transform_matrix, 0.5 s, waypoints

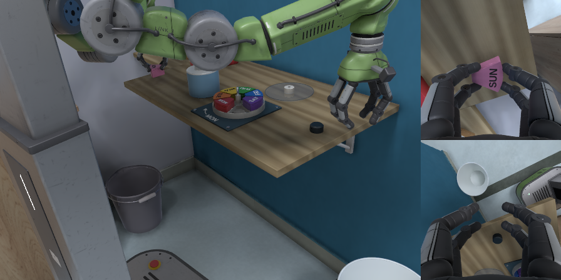R 386 -455 99, 0 0 -100, -83 56 0, 36, tips 19 -26 146, 18 26 146, -18 26 147, -18 -26 146. L 463 365 61, 0 0 -100, -82 58 0, 32, tips 18 24 146, 18 -24 146, -18 -24 146, -18 24 146. Base. Camera -315 -739 463, 59 64 -49, 70 -71 -9
right matrix: -0.559 -0.829 0.001 0.386 -0.829 0.559 0.000 -0.455 -0.001 -0.001 -1.000 0.099; gripper: 0.036; thumb: 0.019 -0.026 0.146; index: 0.018 0.026 0.146; middle: -0.018 0.026 0.147; ring: -0.018 -0.026 0.146
left matrix: -0.576 -0.817 0.005 0.463 -0.817 0.576 0.001 0.365 -0.003 -0.003 -1.000 0.061; gripper: 0.032; thumb: 0.018 0.024 0.146; index: 0.018 -0.024 0.146; middle: -0.018 -0.024 0.146; ring: -0.018 0.024 0.146
base: 0.000 0.000 0.000

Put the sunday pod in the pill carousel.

right matrix: -0.559 -0.829 0.002 0.386 -0.829 0.559 0.002 -0.455 -0.002 0.000 -1.000 0.099; index: 0.018 0.026 0.147; middle: -0.018 0.027 0.146
left matrix: -0.822 -0.570 0.006 0.477 -0.570 0.822 -0.008 0.312 -0.001 -0.010 -1.000 0.154; gripper: 0.017; thumb: 0.018 0.016 0.144; index: 0.018 -0.013 0.143; middle: -0.018 -0.013 0.143; ring: -0.018 0.013 0.143
